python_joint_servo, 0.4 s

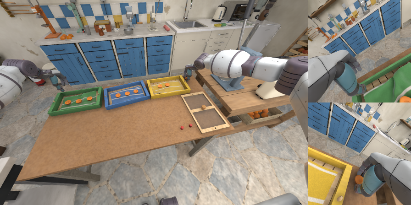R joints 107 53 -102 70 65 -39 43, 908 -472 24, 1 0 -100, 99 -16 1, 31, tips 21 31 153, 30 84 155, 6 82 154. L joints 92 53 -64 65 67 -53 13, 915 520 94, -1 -1 -100, -100 -2 1, 50, tips 21 -23 153, 30 -93 154, 6 -94 155. Torso joints 449. Base. Head -12 50. Camera 207 -16 601, 63 -13 -77, -21 -98 0
right.servo_j([1.871, 0.919, -1.778, 1.229, 1.136, -0.678, 0.753])
right.gripper.move(0.031)
right.move_thumb(0.021, 0.031, 0.153)
right.move_index(0.030, 0.084, 0.155)
right.move_middle(0.006, 0.082, 0.154)
left.servo_j([1.597, 0.931, -1.121, 1.143, 1.177, -0.924, 0.221])
left.gripper.move(0.050)
left.move_thumb(0.021, -0.023, 0.153)
left.move_index(0.030, -0.093, 0.154)
left.move_middle(0.006, -0.094, 0.155)
torso.move(0.449)
base.move(0.000, 0.000, 0.000)
head.move(-0.209, 0.873)

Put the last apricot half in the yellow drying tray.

right.servo_j([1.893, 0.933, -1.764, 1.252, 1.144, -0.711, 0.741])
right.gripper.move(0.016)
right.move_thumb(0.021, 0.035, 0.152)
right.move_index(0.030, 0.081, 0.154)
right.move_middle(0.006, 0.082, 0.155)
left.move_thumb(0.021, -0.022, 0.153)
left.move_middle(0.006, -0.094, 0.154)
